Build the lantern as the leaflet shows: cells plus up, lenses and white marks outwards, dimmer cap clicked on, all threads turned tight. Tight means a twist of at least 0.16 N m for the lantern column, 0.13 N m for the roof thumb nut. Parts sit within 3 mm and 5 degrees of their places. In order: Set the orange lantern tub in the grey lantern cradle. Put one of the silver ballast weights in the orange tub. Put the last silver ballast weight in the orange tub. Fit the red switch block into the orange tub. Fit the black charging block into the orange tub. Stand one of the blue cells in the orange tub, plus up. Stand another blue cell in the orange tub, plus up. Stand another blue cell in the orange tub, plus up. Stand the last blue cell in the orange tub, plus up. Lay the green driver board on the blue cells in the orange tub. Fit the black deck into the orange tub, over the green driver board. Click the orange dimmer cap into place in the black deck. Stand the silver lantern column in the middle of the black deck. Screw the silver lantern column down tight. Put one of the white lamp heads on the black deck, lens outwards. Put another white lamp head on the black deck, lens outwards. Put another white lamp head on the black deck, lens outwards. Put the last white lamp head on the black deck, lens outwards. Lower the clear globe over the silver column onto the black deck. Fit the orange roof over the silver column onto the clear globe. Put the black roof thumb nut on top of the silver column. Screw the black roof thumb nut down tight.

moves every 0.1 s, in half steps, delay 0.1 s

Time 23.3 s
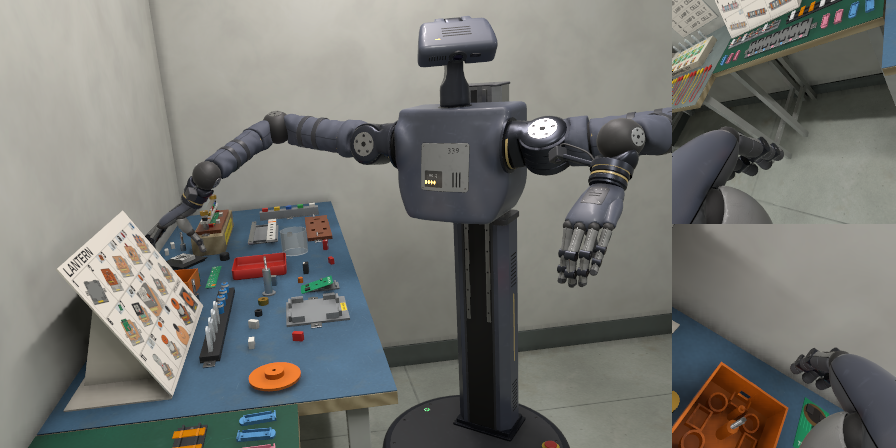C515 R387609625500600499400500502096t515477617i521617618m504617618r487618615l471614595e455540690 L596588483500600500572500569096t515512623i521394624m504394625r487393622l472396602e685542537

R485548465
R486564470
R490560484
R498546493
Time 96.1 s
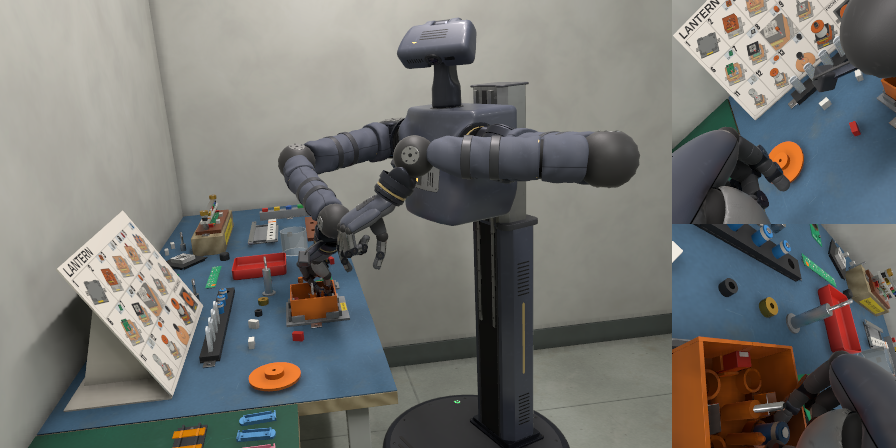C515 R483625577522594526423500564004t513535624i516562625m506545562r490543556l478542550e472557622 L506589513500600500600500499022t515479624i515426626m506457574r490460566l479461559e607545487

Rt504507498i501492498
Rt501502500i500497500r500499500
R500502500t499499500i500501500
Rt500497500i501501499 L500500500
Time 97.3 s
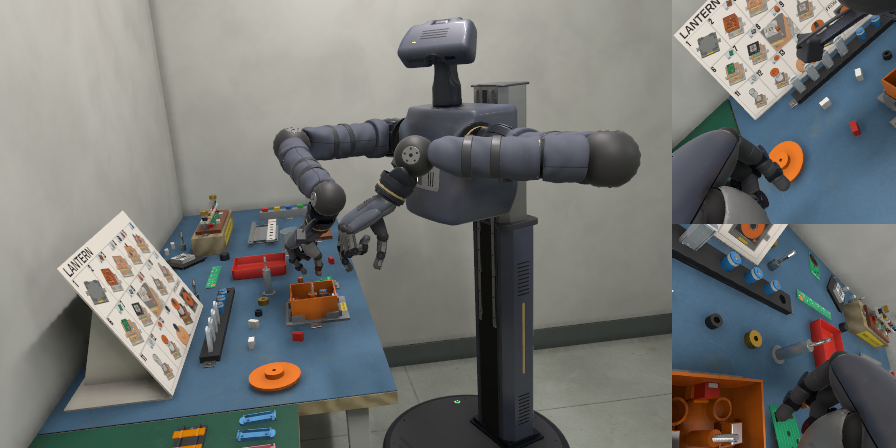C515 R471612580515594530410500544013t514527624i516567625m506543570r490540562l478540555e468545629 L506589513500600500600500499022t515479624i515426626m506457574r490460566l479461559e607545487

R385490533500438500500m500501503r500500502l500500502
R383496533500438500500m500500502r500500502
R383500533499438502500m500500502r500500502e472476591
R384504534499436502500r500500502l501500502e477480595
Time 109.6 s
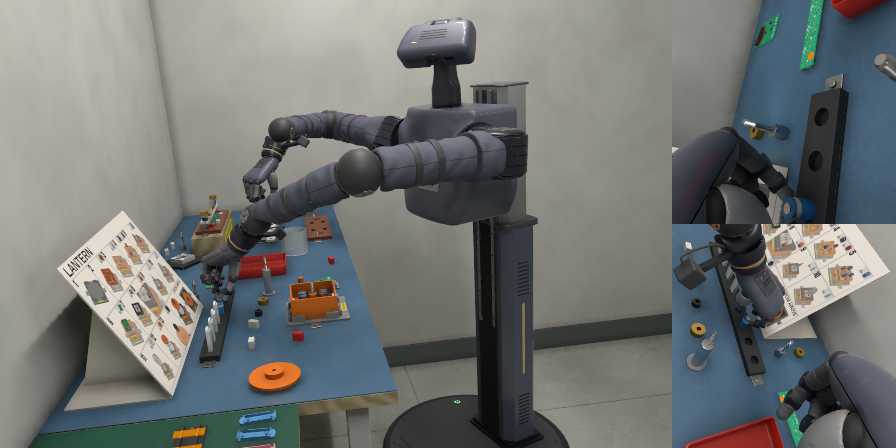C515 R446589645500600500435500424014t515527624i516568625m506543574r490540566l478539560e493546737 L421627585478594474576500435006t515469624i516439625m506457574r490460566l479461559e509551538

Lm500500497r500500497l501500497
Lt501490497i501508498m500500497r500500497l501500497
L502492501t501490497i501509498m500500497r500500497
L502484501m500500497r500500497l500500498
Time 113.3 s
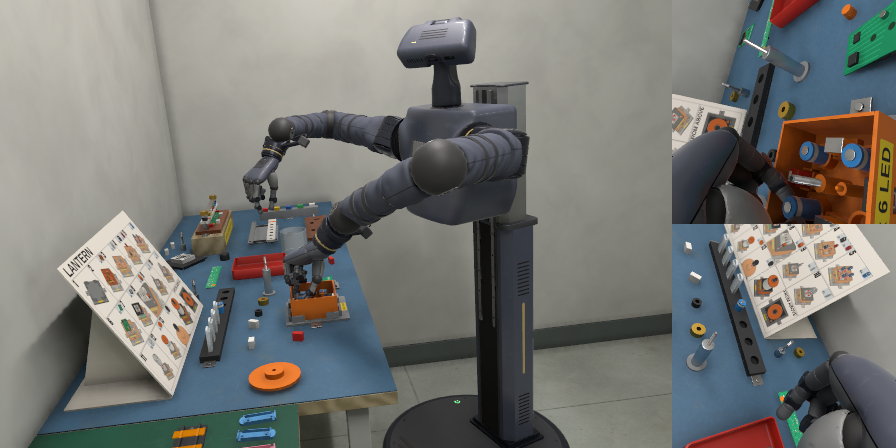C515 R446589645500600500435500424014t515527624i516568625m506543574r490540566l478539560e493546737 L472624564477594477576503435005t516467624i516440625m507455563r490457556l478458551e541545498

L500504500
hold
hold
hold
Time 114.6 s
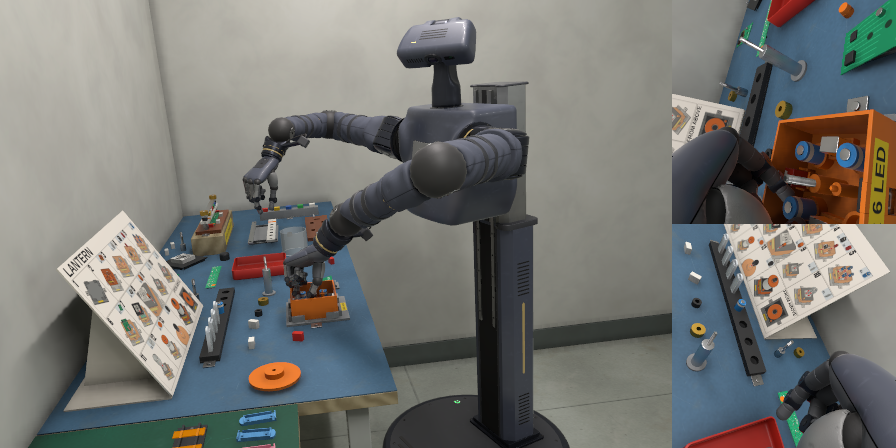C515 R446589645500600500435500424014t515527624i516568625m506543574r490540566l478539560e493546737 L472625564477594477576503435007t516469624i516438626m507455563r490457556l478458551e541545498

L502484501t500504500i500496500
L500466500e502468504
L492450501500494500500t500502500i500497500m500501503r500501502l500501501
L478444505498488499500i499498500m500501507r500504503l501502505
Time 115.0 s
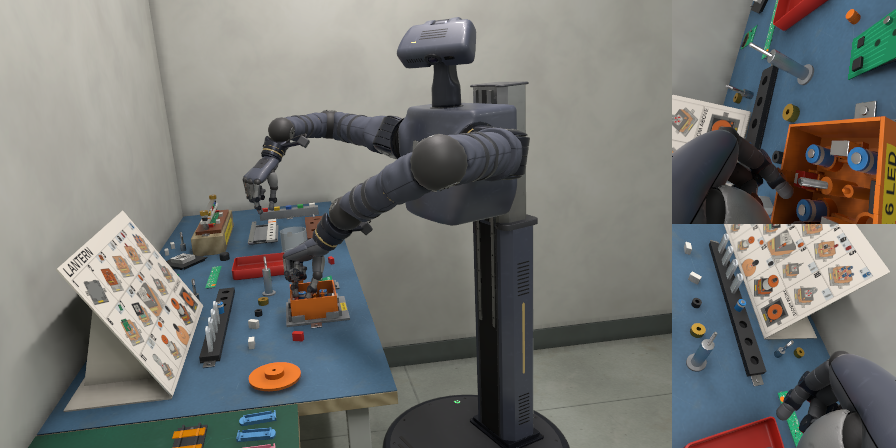C515 R446589645500600500435500424014t515527624i516568625m506543574r490540566l478539560e493546737 L471619565477594477577503436012t516472624i516434626m507455563r490457556l478458551e541540499

L450454514498476499500t499501501m500502507r500501505l500501503
L424470520498468499500m500500503r500501503l501502503
L411484523498464499500m500500502r500499505l501502503e428492563
L410492522497464500500m500500502e429500568
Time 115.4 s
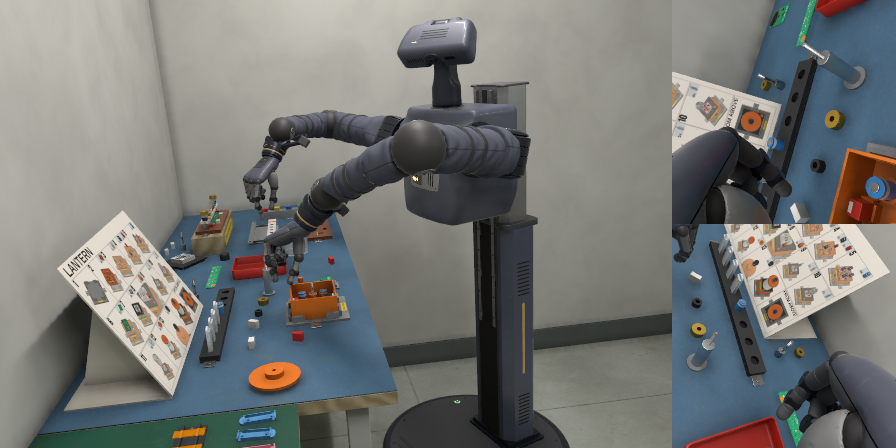C515 R446589645500600500435500424014t515527624i516568625m506543574r490540566l478539560e493546737 L457612568484595472589501454014t515473625i515433626m507457570r490459561l479461556e530536509

L410496522499464502500m500501503r500499503e432506574
L410498522500464500500m500500502r500500502l500500502
L408504521498464499500m500500502
L411508520497464500500
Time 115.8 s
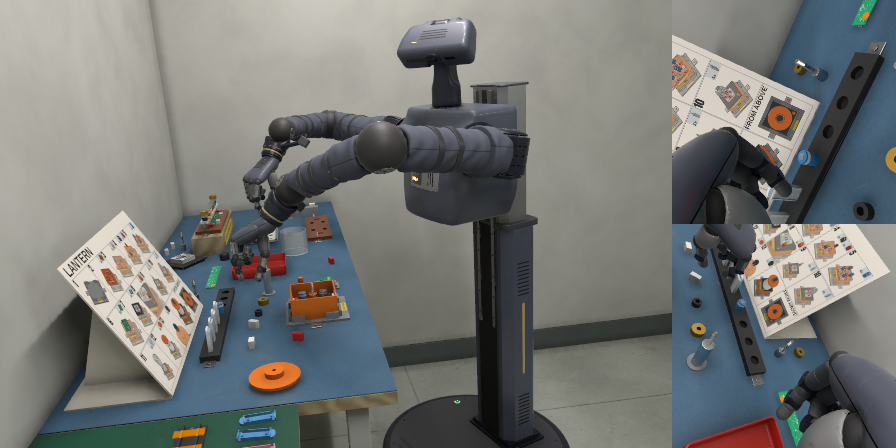C515 R446589645500600500435500424014t515527624i516568625m506543574r490540566l478539560e493546737 L438611573493594468598500480013t515473625i515433626m507457573r490459565l479462559e516539526

L418510518497468500500m499499502r500501501l500499501
L430510516499472502500
L460508508499484502500m500499501
hold
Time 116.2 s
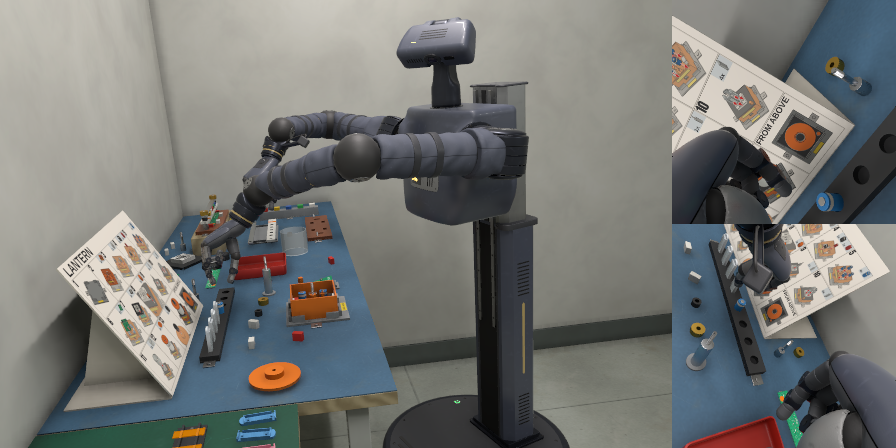C515 R446589645500600500435500424014t515527624i516568625m506543574r490540566l478539560e493546737 L424613577501594466600499499014t515473625i515433626m506456574r490460566l478461560e508545542

hold
hold
hold
hold
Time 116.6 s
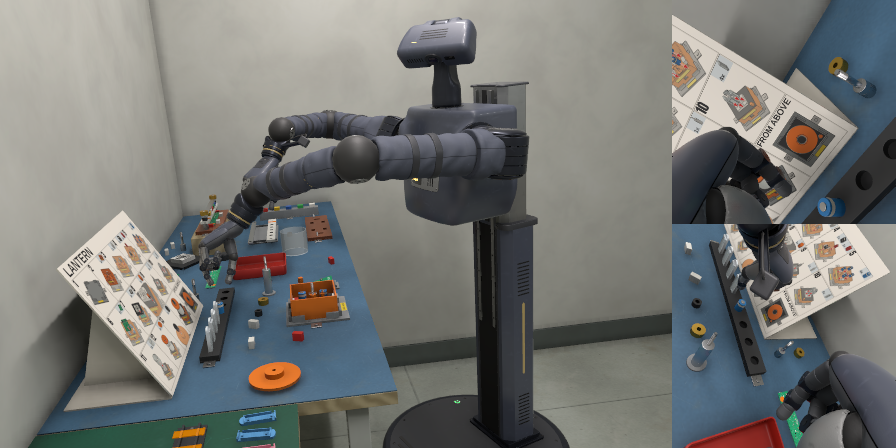C515 R446589645500600500435500424014t515527624i516568625m506543574r490540566l478539560e493546737 L424613576500594466600500499014t515473625i515433626m506456574r490460566l478461560e508545542

L494524495t500503500i500498500e498538496
Re500500500 L490548490e499566494
L493556489e500570497
L495546493e504552498
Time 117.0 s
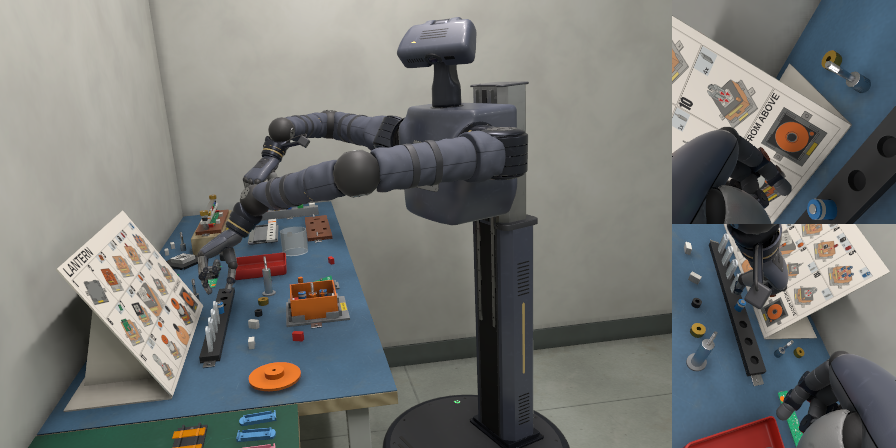C515 R446589645500600500435500424014t515527624i516568625m506543574r490540566l478539560e493546737 L422621575500594466600500499017t515476625i515431626m506456574r490460566l478461560e508555541

L500536497e503540500
L501526498e503530500
L500514500
hold
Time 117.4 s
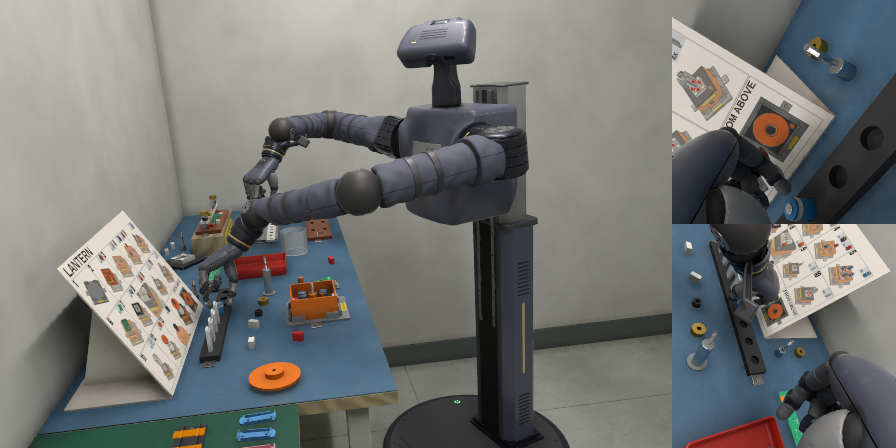C515 R446589645500600500435500424014t515527624i516568625m506543574r490540566l478539560e493546737 L422627575500594466600500499018t515476625i515431626m506456574r490460566l478461560e508562541

L500500500
hold
Lt500494500i499505500
Lt500487500i500512500
L500502500t500493499i500505499m500500499l501500499e504512498
Li500504499m499500500l501500500
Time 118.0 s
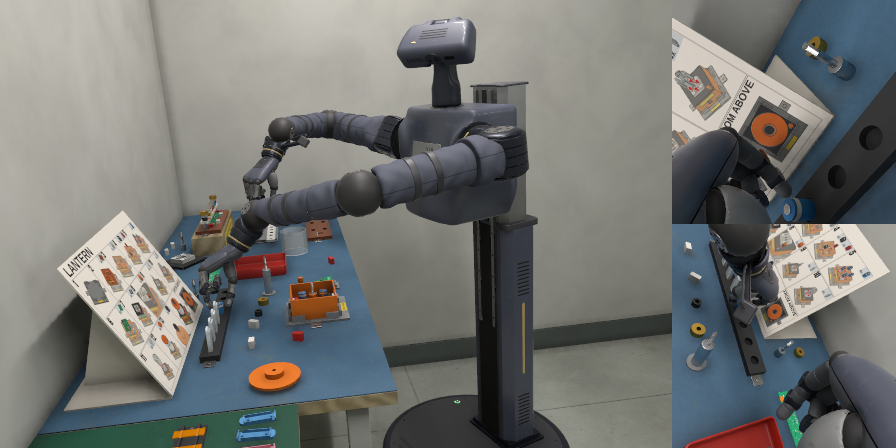C515 R446589645500600500435500424014t515527624i516568625m506543574r490540566l478539560e493545737 L422627575500594466600500499007t515468625i515438626m506456574r490460566l478461560e508563541

Lt501496499i501505499
Lt501492498i501510498m500500498r500500499l500500499
L500498500t501487497i502513497m500500497r500500497l500500497
L500492500t501487496i502513496m500500497
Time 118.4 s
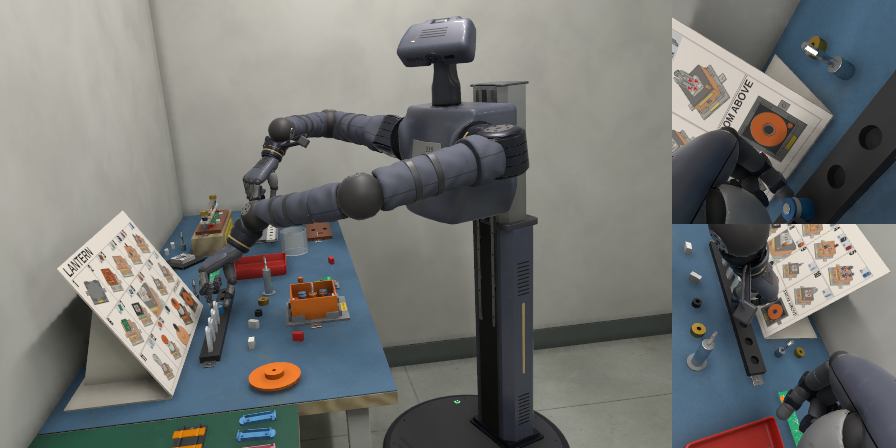C515 R446589645500600500435500424014t515527624i516568625m506543574r490540566l478539560e493545737 L422627575500594466600500499005t515468624i515440626m506456573r490460565l479461559e508563541

L500484500i502512496m500500497r500500497l501500497e501502496
L500474500m500500497r500500497
L503464500500498500500m500500497l501499498
L507446501500496500500m500500497r500500497l500500498
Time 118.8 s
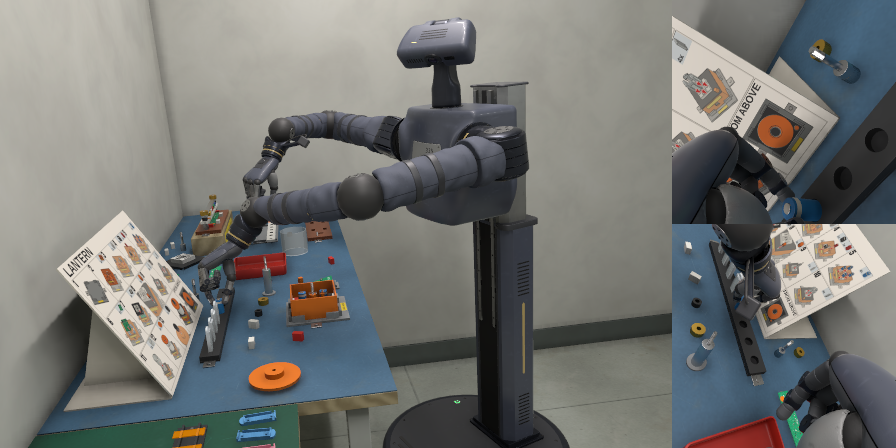C515 R446589645500600500435500424014t515527624i516568625m506543574r490540566l478539560e493546737 L422623574500594466600500499004t515467624i516440626m506456569r490460561l479461555e509562540

L520438498500490500500
L546444494500478500500m500500497r500499497l500500498
L574460488500468500500e512472466
L589472485500464500500m500500497l500499498e516474461
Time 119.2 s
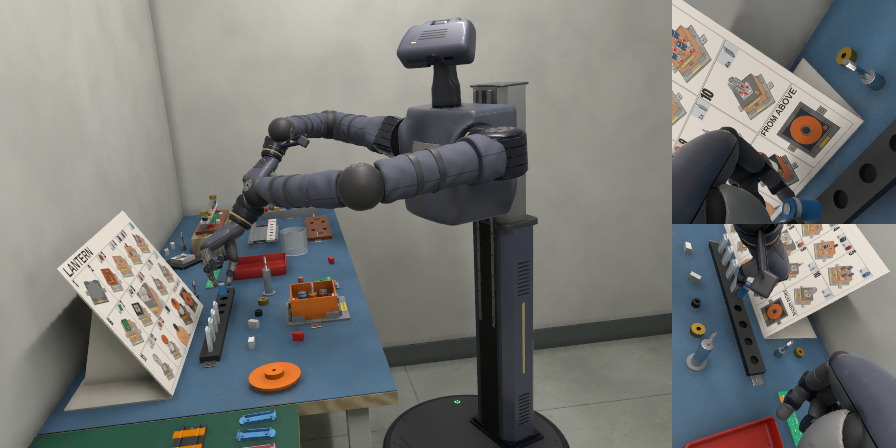C515 R446589645500600500435500424014t515527624i516568625m506543574r490540566l478539560e493546737 L429611574503594466599501511005t515467624i516440626m506456566r490460558l479460553e510556534

L595478485500462497500m500500497r499499498e514478467
L597486486500462497500e512480476
L597488486500462497500e513488475
L597494486500462497500t502488497m500499499r500498499l500499499e512496476
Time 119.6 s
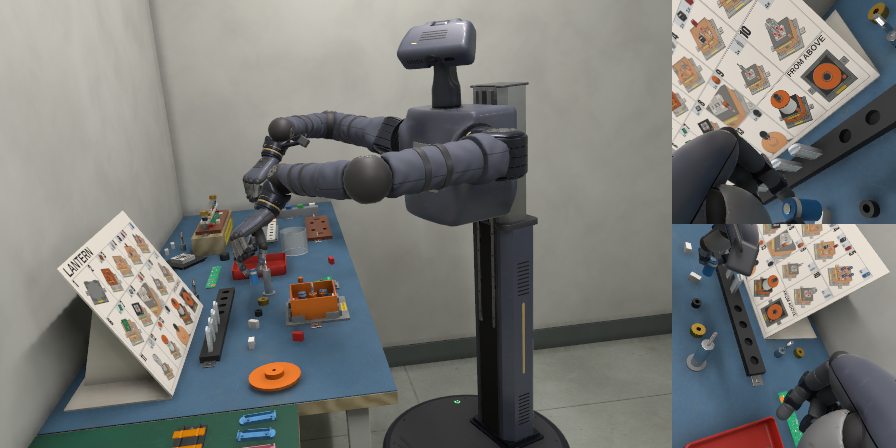C515 R446589645500600500435500424014t515527624i516568625m506543574r490540566l478539560e493545737 L450607571512594469593501537005t515467624i516440626m506456563r490459556l478460551e513552527

L597498486500462497500e511478483
L598502484500462497500e510454488
L595508485500462497500e510444490
R500498500 L585522487500462497500e506450499
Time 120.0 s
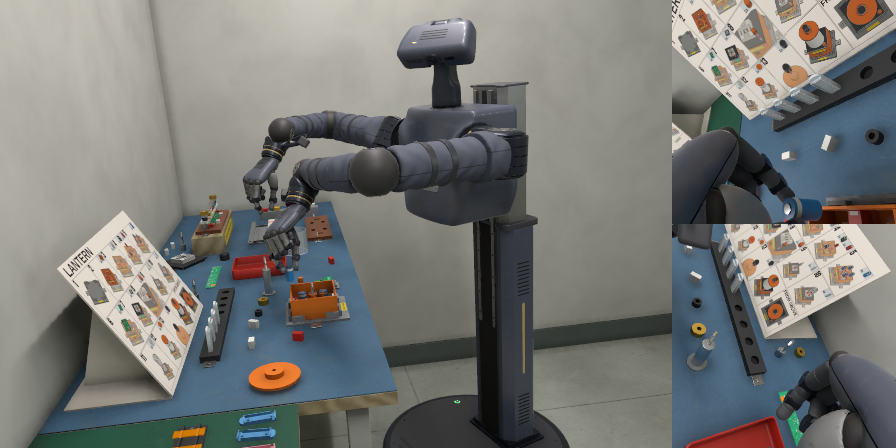C515 R446589645500600500435500424014t515527624i516568625m506543574r490540566l478539560e493546737 L471606567520594474579500561005t515468625i516440626m506455562r490457556l478459551e516544524

L574540488500466497500e501460508
L545554493500478497500e493478518
L514556499e489506517
L502546501e490518512
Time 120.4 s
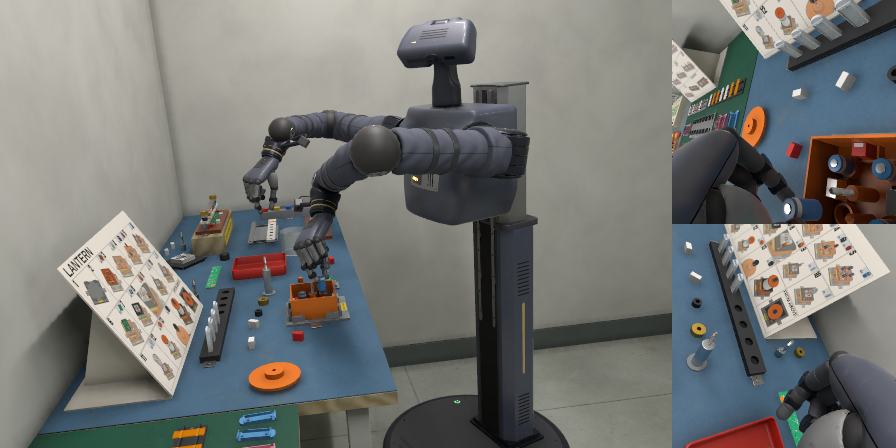C515 R446589645500600500435500424014t515527624i516568625m506543574r490540566l478539560e493546737 L484615565526594478565500576005t515468625i516440626m506455562r490457556l478459551e515540526

L500532500
L501516498
hold
hold
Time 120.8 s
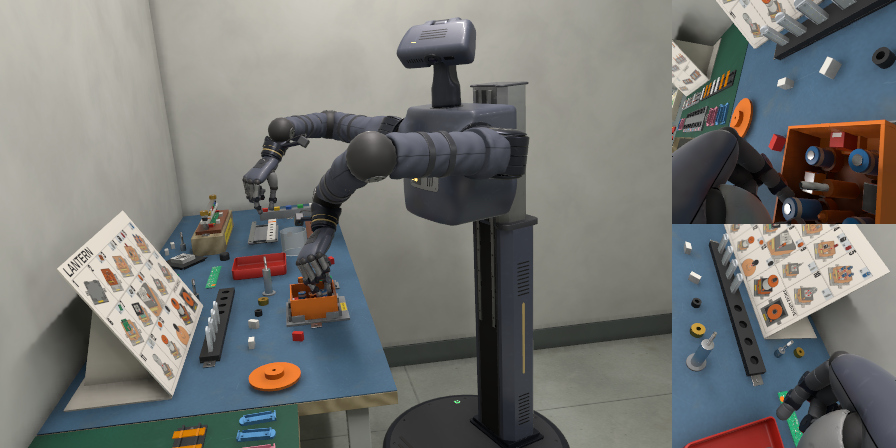C515 R446589645500600500435500424014t515527624i516568625m506543574r490540566l478539560e493546737 L484621565526594478565500576005t515468625i516440626m506455562r490457556l478459551e515542527

hold
L500502500
L500506503500498500500
L500508503
L501506498
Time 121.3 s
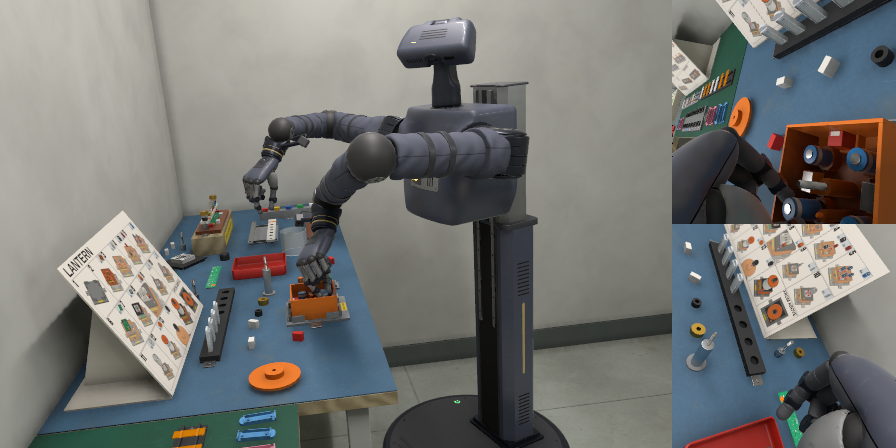C515 R446589645500600500435500424014t515527624i516568625m506543574r490540566l478539560e493546737 L484622566527594478565499576005t515468625i516440626m506455562r490457556l478459551e514543527

L503504497
L503504497
L501504498
L500504500
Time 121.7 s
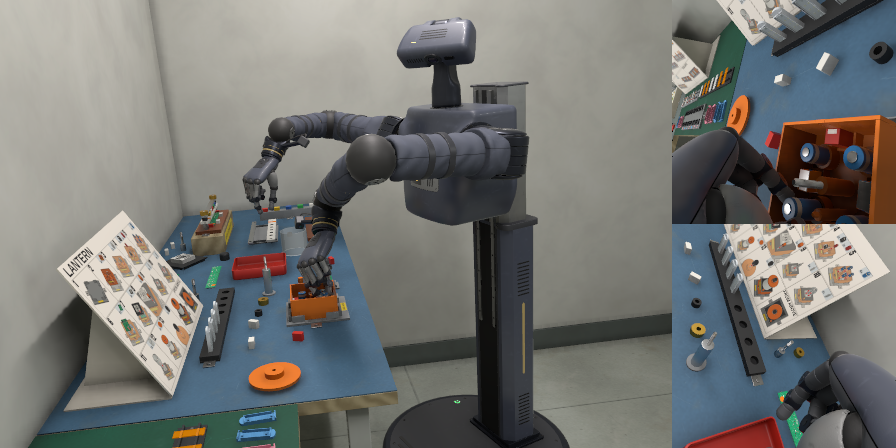C515 R446589645500600500435500424014t515527624i516568625m506543574r490540566l478539560e493546737 L484623565527594478565499576005t515468625i516440626m506455562r490457556l478459551e514543527

L499506502
L499508502
L500506500
hold
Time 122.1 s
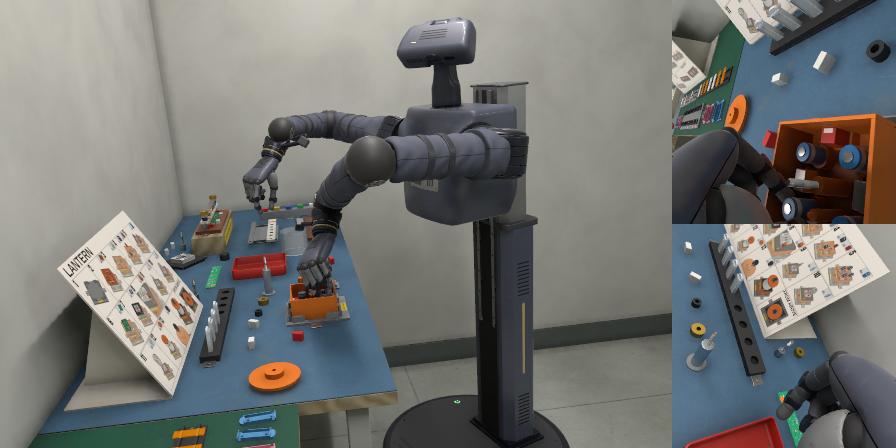C515 R446589645500600500435500424014t515527624i516568625m506543574r490540566l478539560e493546737 L484625565527594478564499576005t514467625i516440626m506455562r490457556l478459551e514544527

hold
hold
hold
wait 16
Lt504488496
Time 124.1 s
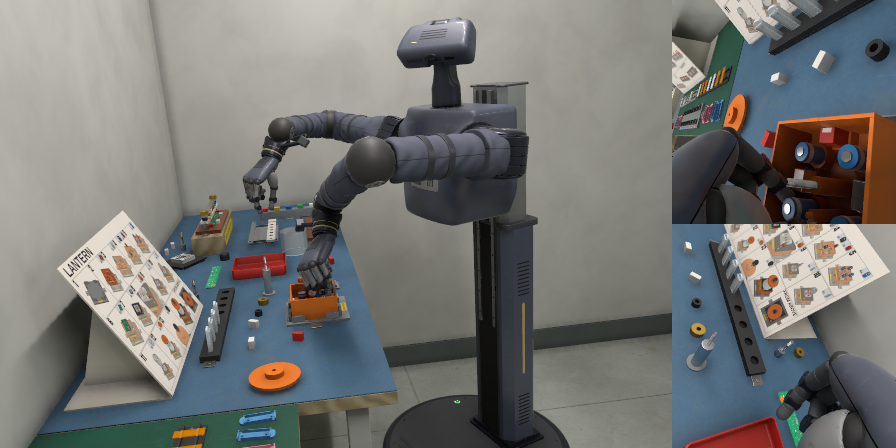C515 R446589645500600500435500424014t515527624i516568625m506543574r490540566l478539560e493546737 L484625565527594478565499576005t515467625i516440626m506455562r490457556l478459551e514544527

hold
hold
hold
Rt500499500
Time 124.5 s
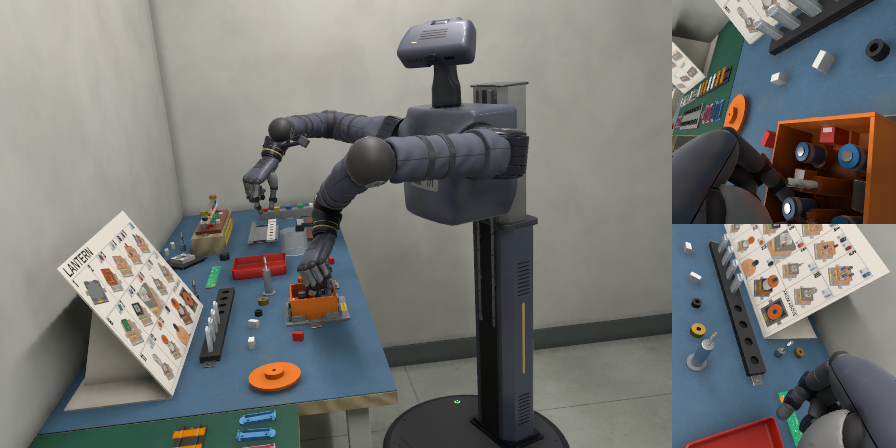C515 R446589645500600500435500424014t515527624i516568625m506543574r490540566l478539560e493546737 L484625565527594478565499576005t515467624i516440626m506455562r490457556l478459551e514544527

Rt500495501i500505501m500500504
Rt500484502i501517502m499504521
Rt500472501i505529501m498525542
Rt500468498i504528498m499549544
Rt500477497i506520497m501556527
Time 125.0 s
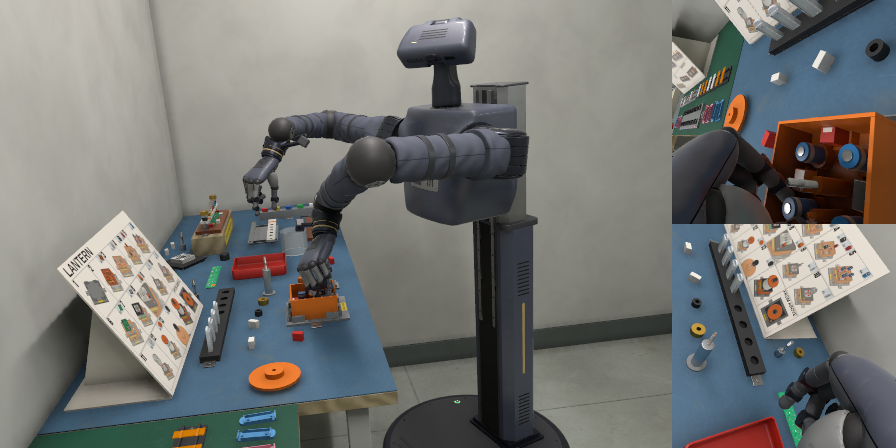C515 R446589645500600500435500424054t515505626i518592627m505556609r490540566l478539560e493546737 L484625565527594478565499576005t515467624i516440626m506455562r490457556l478459551e514544527

Rm502535507
Ri503504499m502518500
hold
Rt500503501i501496501m500494500 Lt501491497i501509497
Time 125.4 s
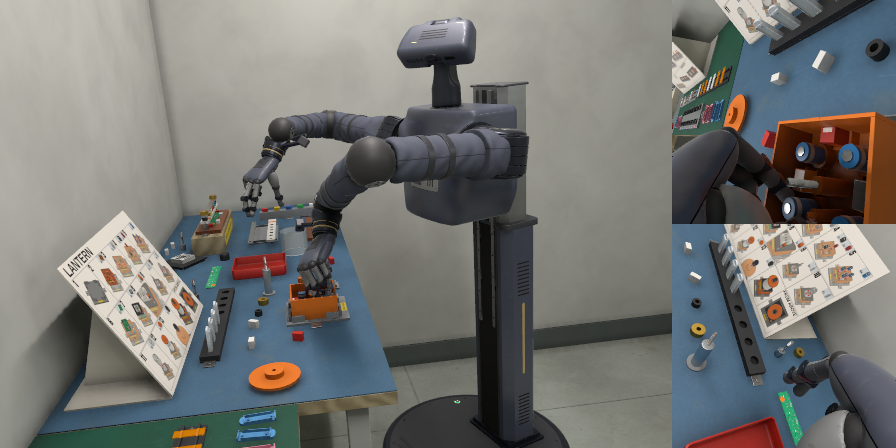C515 R446589645500600500435500424096t515488623i523605624m506604625r490540566l478539560e493546737 L484625565527594478565499576005t515467624i516440626m506455562r490457556l478459551e514544527

R500496500t500511501i500489501m500488500 L500502500t500497499i500503499
R503498497500498500500i500489500m500488500 Lt500501500i500499500
R515518479498488496500t500512500i500492499m500495500 L502502501t501502500i500498500
R529540459495474493500t500504500i501499499m500495500 L502500501t501504500i500497500
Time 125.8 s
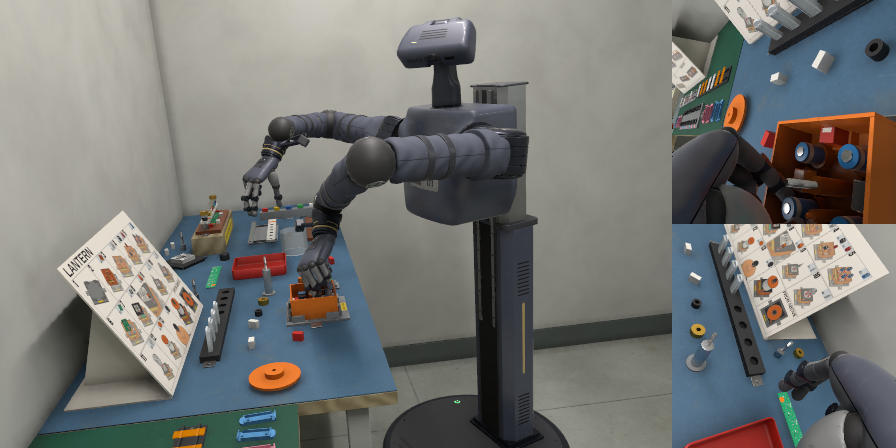C515 R447589644500600500436500423079t515499624i523593626m506593625r490540566l478539560e492545737 L484625565526594478565499576007t514468624i515438626m506455562r490457556l478459551e514545527

R533546447494466492500t500505500i500496500m500496500 L500486500t501505500i500497499
R536546444494464492500t500504500i500497500r500500499l500500499 L500468500t501508501i500495500m500501505r500502504l500501503
R537546442495464491500t500503500i500497500r499500500l501500500 L501450498502504501500t500505501i499497500m500503506r500501504
R540546442495464491500t500503500i500498500m500497500r500500499e456488456 L505438491503510503500t500502500i500498500m500500506r500502507l501502506
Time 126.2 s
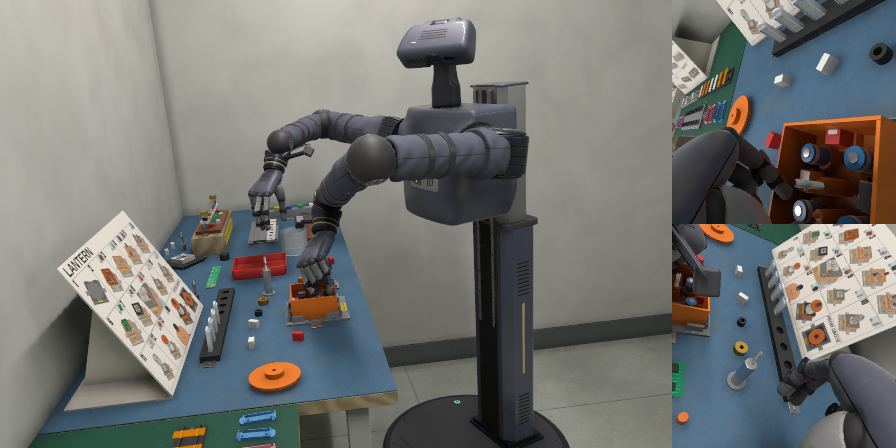C515 R454599632507600497457500409069t515505624i524589625m506589625r490540566l478539559e485544731 L484620566526594478565499576014t515474624i515433626m506456565r490458558l478459552e515541526

R538546441495464491500t501500500i500499500m500499500r500500501 L513434472506520505500t500499500m500500503r500500504l501501503
R536546444495466491500t500499500 L522438451509528508500t500499500m500500502r500500503
R536550444498466490500t500499500m500501500 L529448439511532509500m500500502r500500502l500500502e589456413
R533554447498464490500 L532456433509532508500m500500502r500500502l500500503
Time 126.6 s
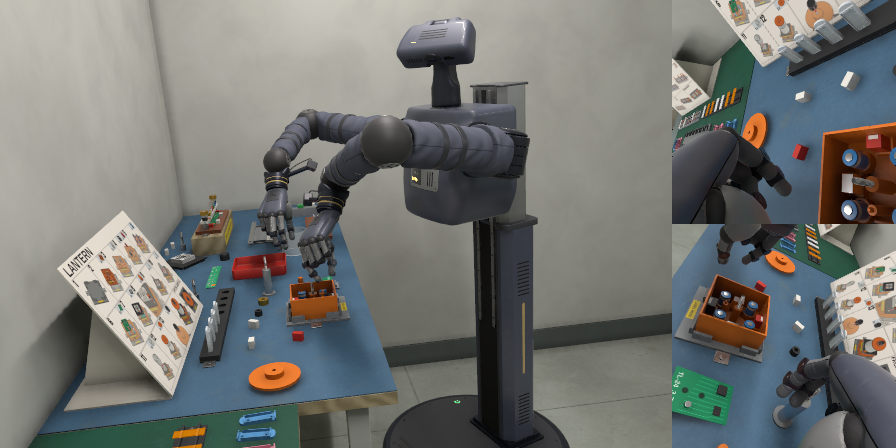C515 R461608622514599497480499402067t515506624i524588625m506587625r490540566l479539560e477543722 L486608560520596479575499567015t515474624i515432625m506456569r490459563l479461556e524534516

R530556454499466489500 L531462430509532508500m500500502r500500502l500500502
R523552465499472492500r500500499 L533468428511532506500m500500502l501500502
R514532480498484496500 L534470427511532506500m500500502r500501501
R505510494498494499500 L535472425511532506500m500500502r500501501e660518437
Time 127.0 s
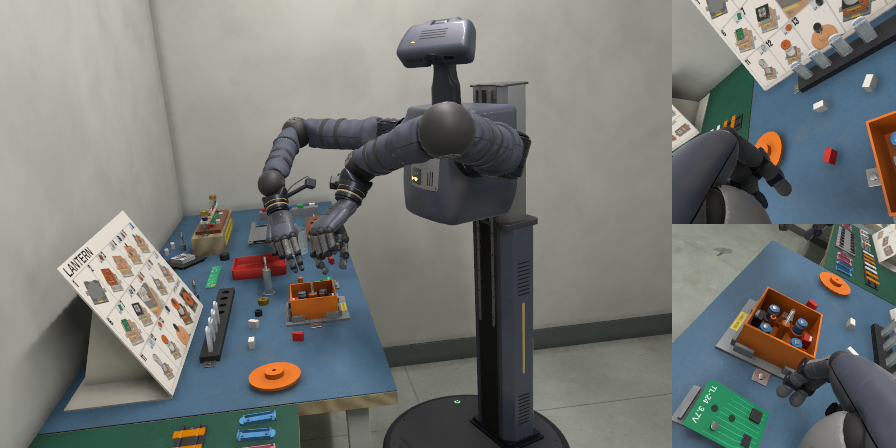C515 R468621611522598501506499400067t515506624i524588625m506588625r490540566l479539560e467549708 L493599543509598484590499544015t515474625i515432625m506457572r490459565l479461559e557531493

L537472427512532504500m500500502
L535474425513532503500
L532476423513534503500
L532478423513532503500
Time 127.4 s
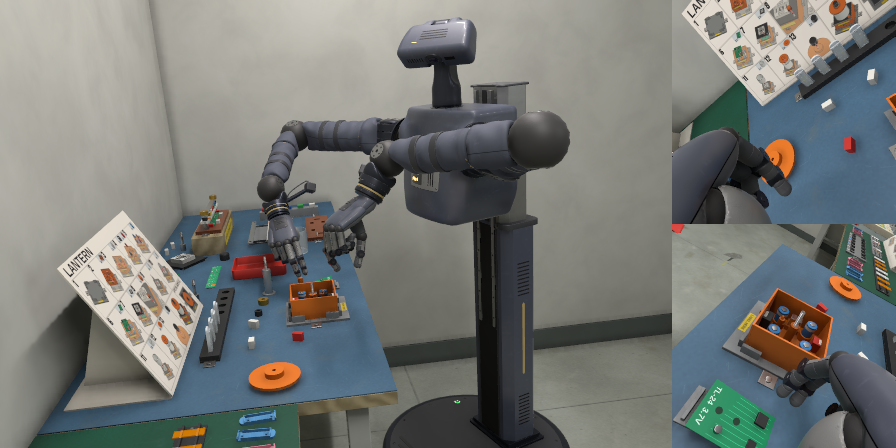C515 R469621611522597500507499400067t515506624i524588625m506588625r490540566l479539560e467550708 L500593527502600492598499520015t515474625i515432625m506457574r490460566l479461560e591539486

L530478429512530502500
R500500500 L525480441509526502500
L515488466506516502500
hold
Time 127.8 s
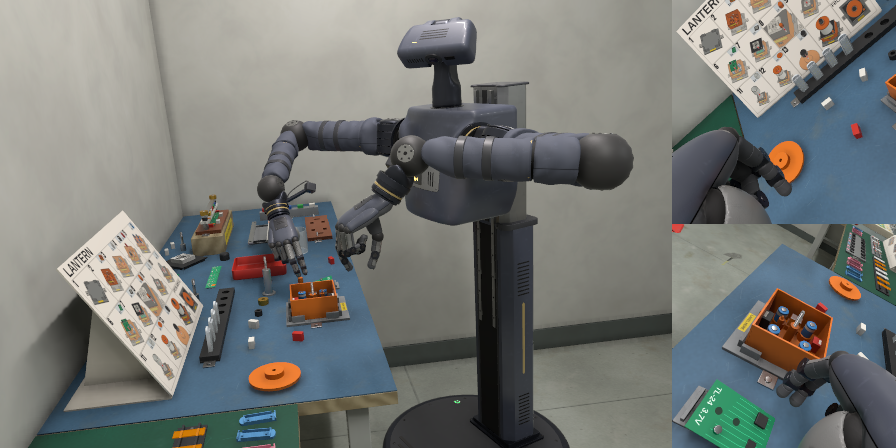C515 R469621611522598500507499400067t515506624i524588625m506588625r490540566l479539560e467550708 L506589513499600500600501500015t515474625i515432625m506457574r490460566l479461560e607547487

hold
hold
R523514493500500497500
R546530488498500496500e493502486 L500500500
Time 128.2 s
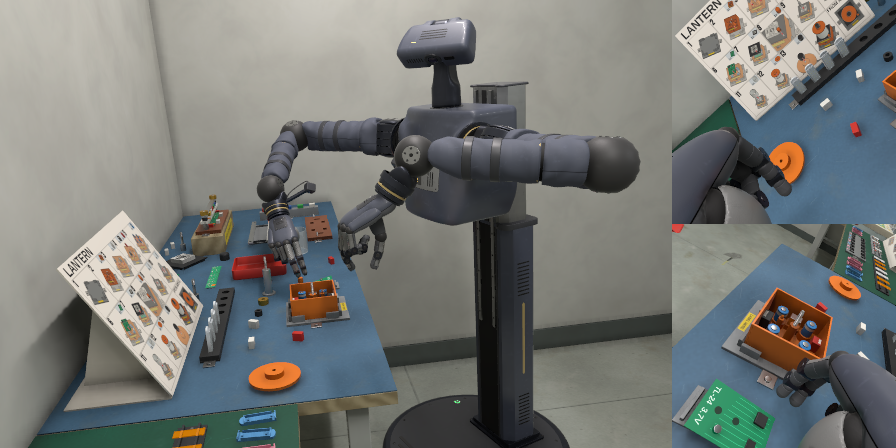C515 R469621611522597500507499400067t515506624i524588625m506588625r490540566l479539560e466550708 L506589513499600500600501499015t515474625i515432625m506457574r490460566l479461560e607547487

R543540489
R528540492
R515538497
R507528501
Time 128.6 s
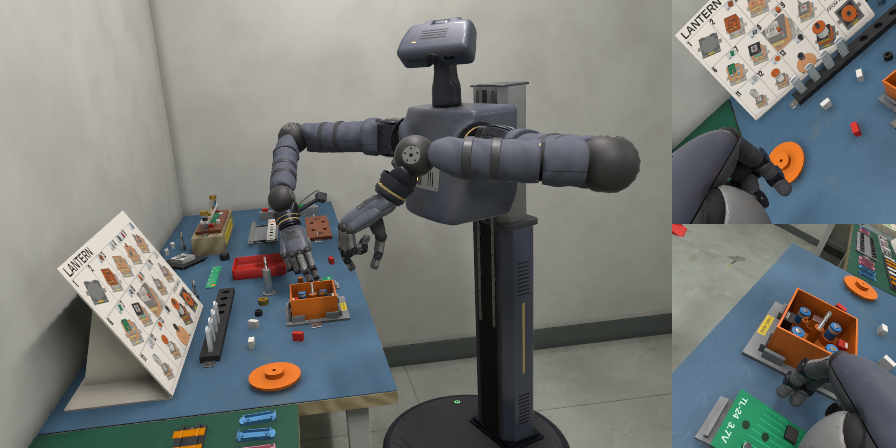C515 R477630608524597500507498400067t515506624i524588625m506588625r490540566l479539560e465552704 L506589513499600500600501499015t515474625i515432625m506457574r490460566l479461560e607547487

R502516501
hold
hold
hold
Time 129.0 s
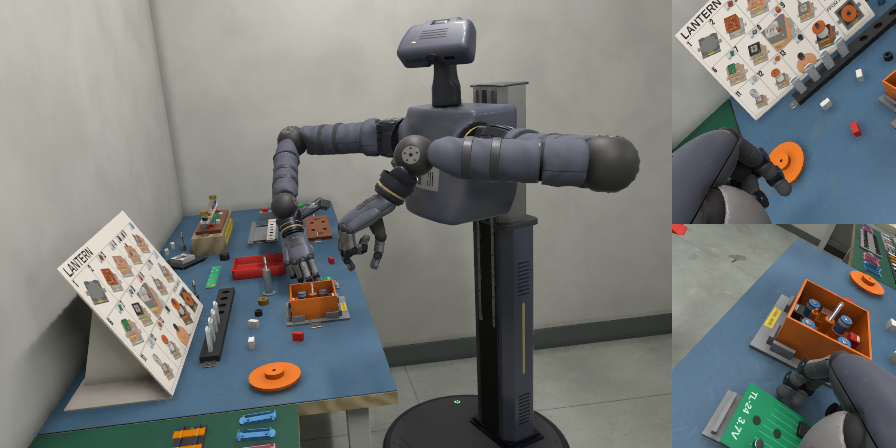C515 R477633608524597500507498400067t515506624i524588625m507588625r490540566l479539560e465553704 L506589513499600500600501499015t515474625i515432625m506457574r490460566l479461560e607547487

R500502500t500508500i500492500m500492500
Rt500512500i500488500m500488500
Rt500501500i500498500m500496500
R500504500t500503500i500499500m499499500r500500499l500500499
Rr500500497l500500498
